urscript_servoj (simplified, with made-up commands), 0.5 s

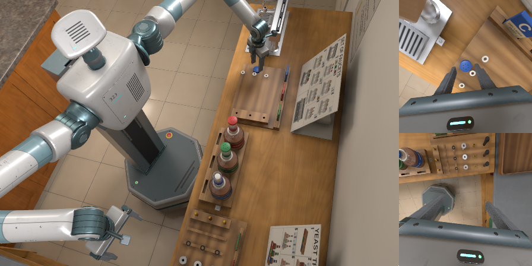R joints -10 123 12 123 118 -73 35, 427 -429 383, 0 0 -100, 0 -100 0, 128. L joints 90 91 -120 104 -98 61 -105, 384 623 53, 0 0 -100, 87 -49 0, 58. Torso joints 741. Base. Camera 819 -334 1345, -34 31 -89, 84 52 -14
right: servoj([-0.1701, 2.1439, 0.2062, 2.1519, 2.0605, -1.2754, 0.6160])
right: rq_move(0)
left: servoj([1.5751, 1.5849, -2.0975, 1.8116, -1.7025, 1.0662, -1.8244])
left: rq_move(140)
set_torso([0.741])
set_base([0.000, 0.000, 0.0000])

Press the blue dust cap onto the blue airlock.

left: servoj([1.5547, 1.5699, -2.1104, 1.7986, -1.7093, 1.0316, -1.8160])
set_base([0.000, 0.000, 0.0001])
